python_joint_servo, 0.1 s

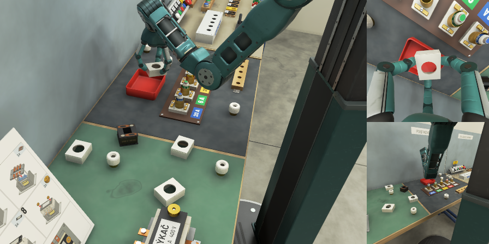R joints 41 24 99 -37 -102 -128, 366 -337 103, 1 0 -100, 31 95 0, 54, tips 0 -35 152, 32 18 152, -30 17 152. Torso joints 667. Base. Camera 423 771 749, -12 -77 -62, -99 10 8
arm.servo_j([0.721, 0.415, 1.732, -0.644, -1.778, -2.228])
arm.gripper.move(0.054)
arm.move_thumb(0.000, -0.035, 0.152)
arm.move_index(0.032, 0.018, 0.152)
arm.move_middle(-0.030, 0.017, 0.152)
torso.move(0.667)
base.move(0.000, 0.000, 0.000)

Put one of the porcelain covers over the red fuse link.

arm.servo_j([0.822, 0.427, 1.737, -0.669, -1.820, -2.199])
arm.gripper.move(0.039)
arm.move_thumb(0.000, -0.025, 0.149)
arm.move_index(0.017, 0.010, 0.147)
arm.move_middle(-0.018, 0.011, 0.148)
